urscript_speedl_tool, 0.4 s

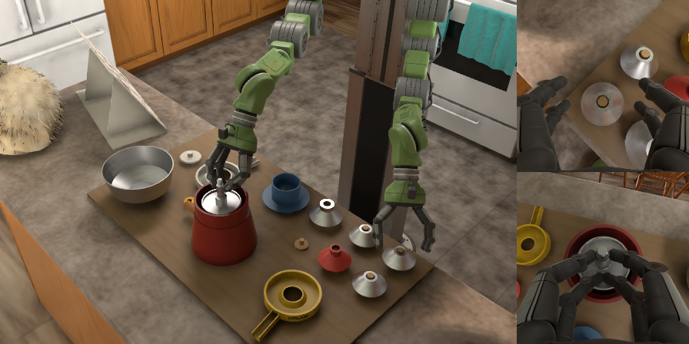R -94 868 1035, -30 79 -53, -87 0 50, 13, tips 18 -14 145, 18 15 146, -18 6 146, -18 -6 146. L 326 969 932, -7 77 -64, -99 0 11, 93, tips 18 54 147, 18 -54 147, -18 -54 147, -18 54 147. Base. Camera 1057, -1 63 78, 100 1 0

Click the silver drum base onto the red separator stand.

speedl(in_tool([0.030, 0.003, -0.040, -0.01, 0.00, 0.02]), a=5) # right
rq_move(224) # right
set_thumb([0.000, -0.010, 0.000]) # right
set_index([0.000, 0.011, 0.000]) # right
set_middle([0.000, 0.013, 0.001]) # right
set_ring([0.000, -0.013, 0.001]) # right
speedl(in_tool([-0.031, 0.001, 0.061, 0.00, 0.01, -0.01]), a=5) # left
rq_move(79) # left
set_thumb([0.000, -0.013, 0.000]) # left
set_index([0.000, 0.010, 0.000]) # left
set_middle([0.000, 0.010, 0.000]) # left
set_ring([0.000, -0.010, 0.000]) # left
set_base([0.000, 0.000, 0.000])
